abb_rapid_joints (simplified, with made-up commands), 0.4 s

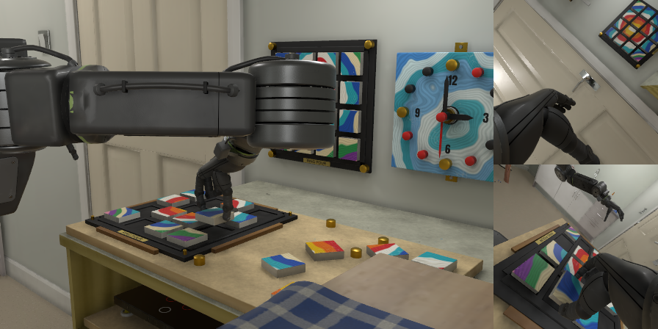R joints 91 59 -100 113 113 -53 -45, 437 -144 66, 0 0 -100, 2 100 0, 31, tips 13 9 105, 13 67 105, 6 38 53, -9 35 47, -18 35 43. L joints -21 53 22 128 21 -32 37, 500 379 130, 71 0 -71, -71 0 -71, 81, tips 13 10 103, 18 -89 104, 3 -90 105, -11 -90 102, -24 -88 86. Torso joints 629. Base. Camera -187 -801 344, 72 66 -21, 68 -74 -1
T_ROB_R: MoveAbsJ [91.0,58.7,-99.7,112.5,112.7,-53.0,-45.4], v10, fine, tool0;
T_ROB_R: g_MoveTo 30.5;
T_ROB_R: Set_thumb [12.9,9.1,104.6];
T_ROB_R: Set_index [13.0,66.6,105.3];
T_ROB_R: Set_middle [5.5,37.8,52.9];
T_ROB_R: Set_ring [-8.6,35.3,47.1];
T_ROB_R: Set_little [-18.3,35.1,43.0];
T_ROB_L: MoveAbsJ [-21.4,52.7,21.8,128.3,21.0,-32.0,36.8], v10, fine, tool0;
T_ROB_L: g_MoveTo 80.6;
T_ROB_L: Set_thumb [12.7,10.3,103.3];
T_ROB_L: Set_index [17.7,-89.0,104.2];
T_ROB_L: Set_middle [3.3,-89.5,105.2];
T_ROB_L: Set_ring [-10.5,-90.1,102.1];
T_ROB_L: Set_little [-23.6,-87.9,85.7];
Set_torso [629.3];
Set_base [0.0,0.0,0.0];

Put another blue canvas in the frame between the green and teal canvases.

T_ROB_R: MoveAbsJ [90.7,58.4,-100.0,112.8,112.4,-52.6,-45.5], v20, fine, tool0;
T_ROB_R: g_MoveTo 15.3;
T_ROB_R: Set_thumb [13.8,22.2,103.5];
T_ROB_R: Set_index [14.0,54.2,103.4];
T_ROB_R: Set_ring [-8.7,35.5,46.8];
T_ROB_R: Set_little [-17.8,34.3,43.6];
